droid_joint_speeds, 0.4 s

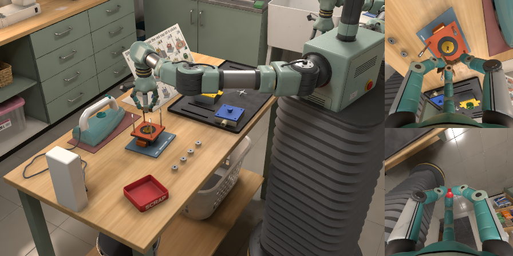R joints 105 82 -93 127 -123 122 -47, 334 -399 226, 0 0 -100, -63 -78 0, 10, tips 0 -12 146, 12 7 146, -11 6 146. L joints 95 56 -97 67 -121 106 -2, 550 482 167, 0 0 -100, 94 35 0, 24, tips 0 32 147, 12 -7 145, -11 -7 145. Torso joints 433. Base. Camera -609 1332 1060, 60 -57 -57, -69 -72 0

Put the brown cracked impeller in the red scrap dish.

[0.00, 0.00, 0.00, 0.00, 0.00, 0.00, 0.00, 1.00, 0.000, 0.000, 0.000, 0.000, 0.000, 0.000, 0.000, 0.000, 0.000, 0.03, 0.00, -0.01, 0.01, -0.01, 0.03, -0.01, 0.94, 0.000, 0.000, 0.000, 0.003, 0.002, 0.002, -0.005, 0.000, 0.004, 0.000, 0.000, 0.000, 0.000]
